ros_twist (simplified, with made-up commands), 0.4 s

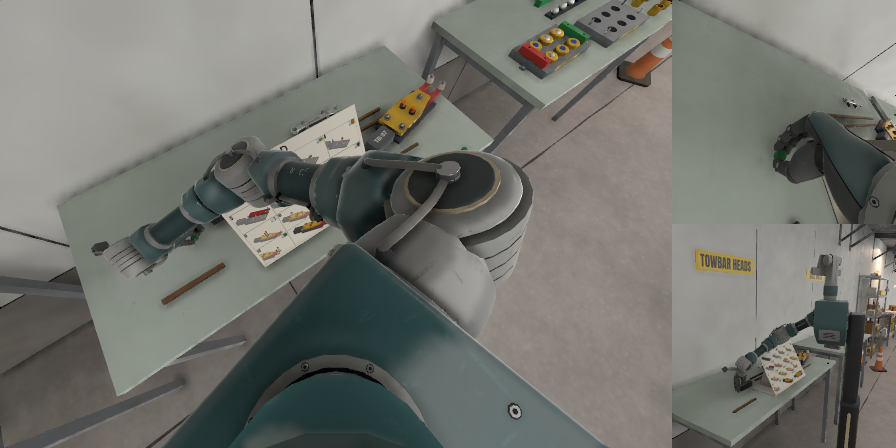R 558 66 44, 0 -1 -100, 62 -79 0, 9, tips 15 34 124, 24 57 125, 6 60 125, -10 40 62, -21 39 56. Base. Head -49 69. Camera 91 -43 726, 23 -27 -93, -76 -65 0

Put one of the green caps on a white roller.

twist: {linear: {x: -0.205, y: 0.044, z: 0.061}, angular: {x: 0.00, y: 0.00, z: 0.00}}
gripper: {position: 0.000}
thumb: {thumb_x: 0.001, thumb_y: 0.014, thumb_z: -0.009}
index: {index_x: 0.000, index_y: -0.009, index_z: -0.003}
middle: {middle_x: 0.001, middle_y: -0.005, middle_z: -0.003}
ring: {ring_x: 0.001, ring_y: 0.002, ring_z: -0.008}
little: {little_x: -0.002, little_y: -0.001, little_z: -0.006}
cmd_vel: {linear: {x: 0.000, y: 0.000}, angular: {z: 0.000}}
head: {pan: 0.00, tilt: 0.00}
